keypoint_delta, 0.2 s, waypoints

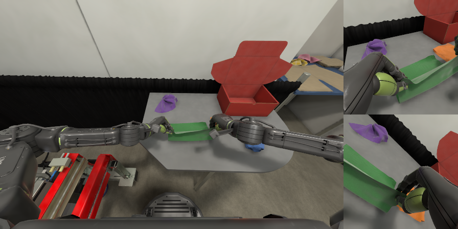R 208 476 329, -2 99 16, -14 -17 98, 0, tips 15 43 122, 21 57 124, 4 59 125, -13 55 122, -27 56 109. L -6 482 324, 60 80 4, -13 15 -98, 0, tips 16 -38 126, 21 -52 126, 4 -51 127, -12 -47 121, -28 -49 109. Base. Head 0 48. Camera 1360, 0 74 67, 100 0 0

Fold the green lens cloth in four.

R500504499500499500502501491t501509496i500495498m500497499r500501500l500500500 L501503499499501496499502496t501478492i499512496m500506497r500499500l500500500 B500500500
